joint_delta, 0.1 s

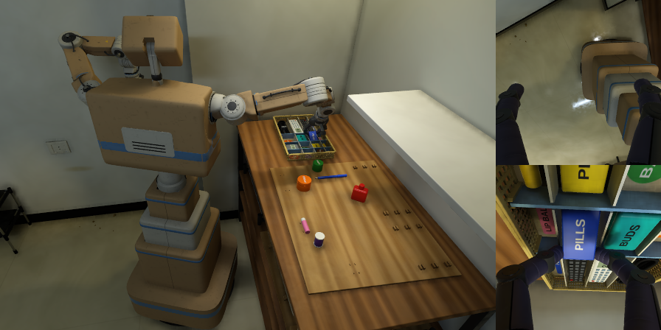R joints -41 110 9 79 -25 25 -1, 445 -585 51, 46 16 -87, -32 95 0, 32, tips 0 -24 146, 0 24 146. L joints 127 44 -102 131 -83 26 -94, 306 270 165, 0 0 -100, 0 -100 0, 126, tips 0 75 146, 0 -74 147. Torso joints 415. Base. Camera -973 -532 882, 78 15 -60, 20 -98 1

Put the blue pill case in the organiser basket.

R496499501500503499500485t500516494i500477491 L500500500500500500499500 B500500500
